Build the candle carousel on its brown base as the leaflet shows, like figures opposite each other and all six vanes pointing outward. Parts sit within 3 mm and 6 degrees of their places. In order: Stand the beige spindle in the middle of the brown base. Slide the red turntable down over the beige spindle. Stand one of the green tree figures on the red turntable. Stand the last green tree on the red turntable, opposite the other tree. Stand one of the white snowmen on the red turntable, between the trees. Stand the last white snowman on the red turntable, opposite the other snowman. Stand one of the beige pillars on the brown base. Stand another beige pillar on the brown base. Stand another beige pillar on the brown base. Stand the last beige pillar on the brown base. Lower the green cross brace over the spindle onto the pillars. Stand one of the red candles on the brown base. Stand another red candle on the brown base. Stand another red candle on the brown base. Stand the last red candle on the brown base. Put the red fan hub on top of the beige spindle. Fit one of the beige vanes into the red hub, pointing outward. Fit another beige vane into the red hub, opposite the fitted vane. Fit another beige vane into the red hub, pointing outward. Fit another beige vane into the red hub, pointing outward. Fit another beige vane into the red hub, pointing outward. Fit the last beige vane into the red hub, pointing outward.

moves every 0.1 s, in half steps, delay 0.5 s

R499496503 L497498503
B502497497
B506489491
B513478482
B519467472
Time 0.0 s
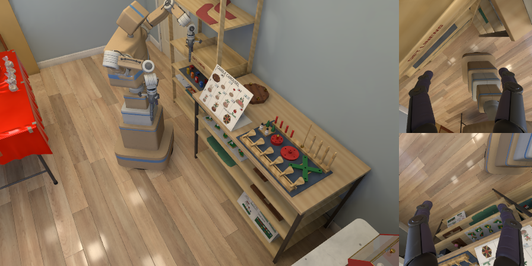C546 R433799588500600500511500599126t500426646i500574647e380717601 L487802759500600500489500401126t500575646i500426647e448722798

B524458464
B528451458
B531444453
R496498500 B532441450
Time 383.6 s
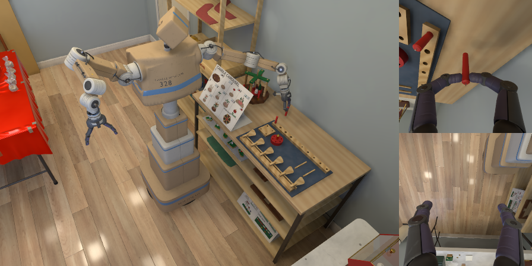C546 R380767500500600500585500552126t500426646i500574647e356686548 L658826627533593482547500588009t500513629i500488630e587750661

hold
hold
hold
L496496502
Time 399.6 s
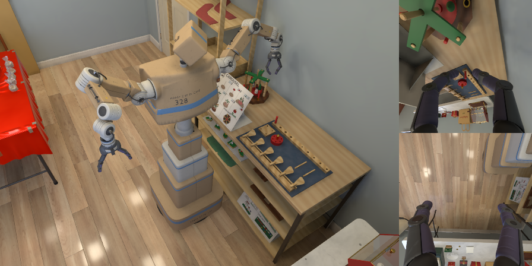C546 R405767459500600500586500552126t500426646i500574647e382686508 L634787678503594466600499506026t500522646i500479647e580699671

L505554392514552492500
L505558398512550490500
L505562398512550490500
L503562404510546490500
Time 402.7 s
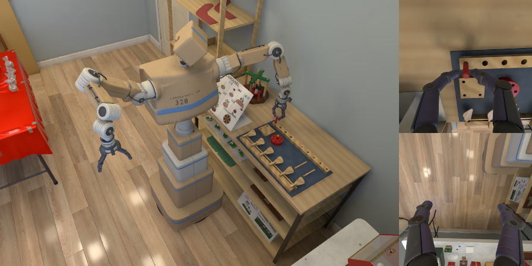C546 R405767459500600500586500552126t500426646i500574647e382686508 L638833615500600500552500414022t500520646i500481647e611713628

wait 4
Lt500496500i500505500
hold
Lt500496500i500506500
Lt500496501i500506500
Lt500496501i500506500
Lt500499500i500501500
Lt500497498i500506497
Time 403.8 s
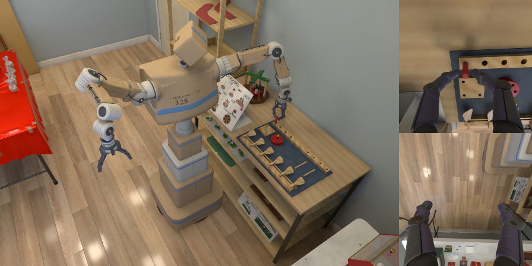C546 R405767459500600500586500552126t500426646i500574647e382686508 L638833614500600500552500414019t500518646i500483647e612713627

Lt500493496i500511494
Lt500491495i500515493
Lt500491496i500513494
Li500513495
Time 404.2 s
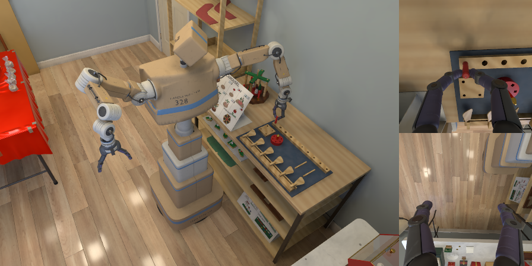C546 R405767459500600500586500552126t500426646i500574647e382686508 L638833614500600500552500414011t500515647i500487648e611713627

hold
hold
L498494500
L498492500
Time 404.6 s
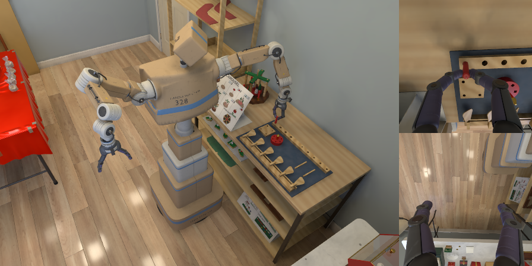C546 R405767459500600500586500552126t500426646i500574647e382686508 L638833614500600500552500414009t500514645i500488646e612713627

L498486502
L498480502
L498476502
L498474502
L498474502
L498472502
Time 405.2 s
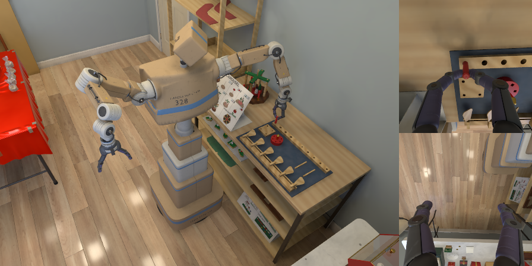C546 R405767459500600500586500552126t500426646i500574647e382686508 L638832614500600500552500414009t500514645i500488646e611713627

L498472504500498500500
L500472512500496500500
L504468532500488500500
L509464554500480500500
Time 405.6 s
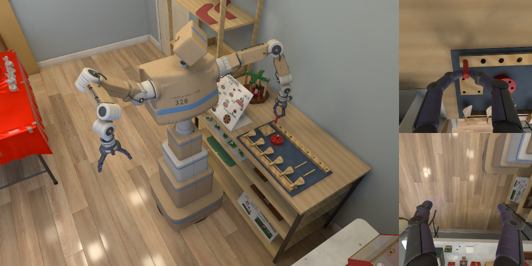C546 R405767459500600500586500552126t500426646i500574647e382686508 L638829614500600500552500414009t500514645i500488646e610710628

L515464582500470500500
L519466604500462500500
L521472618500454500500
L525476626500452500500
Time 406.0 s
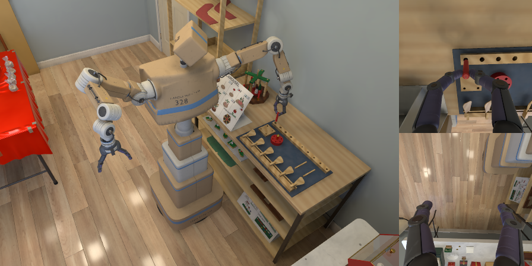C546 R405768459500600500586500552126t500426646i500574647e382686508 L638823615501600500553500415009t500514645i500488646e608706629

L529482626502452500500
L529486626502452500500
L530488628502452498500
L526488628500452498500
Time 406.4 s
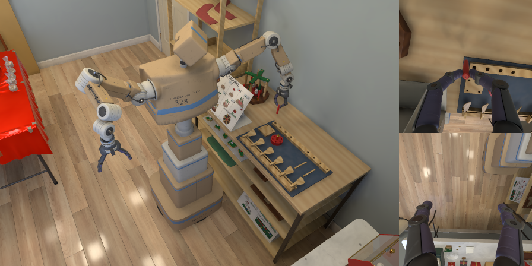C546 R405767459500600500586500552126t500426646i500574647e382686508 L641817630501600500568499427009t500514645i500488646e605702638

L513486626500452498500
L499486626502452498500
L477492616502454498500
L455500609502458498500
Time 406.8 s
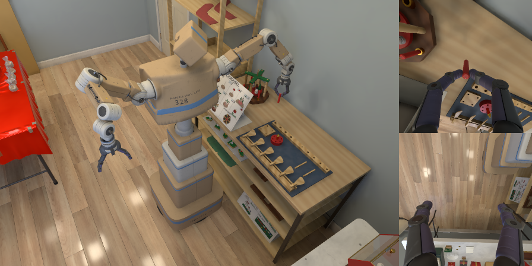C546 R405767459500600500586500552126t500426646i500574647e382686508 L647813655500600500589500454009t500514645i500488646e602704648

L439516591500464498500
L435528571502472498500
L443538549502480500500
L456538529502490500500
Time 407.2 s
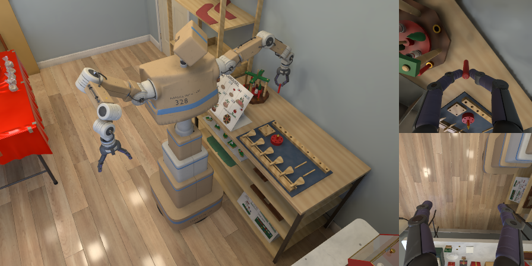C546 R405767459500600500586500552126t500426646i500574647e382686508 L651811681501600500599499487009t500514645i500488646e601713657

L472528514500494500500
L486514508
L494504504
L496502502502500500500
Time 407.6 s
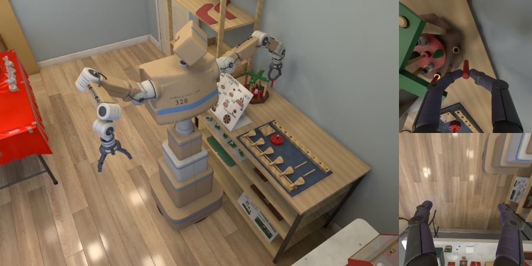C546 R405767459500600500586500552126t500426646i500574647e382686508 L641814700502600500599498513009t500514645i500488646e595717666

hold
hold
L496496500
hold
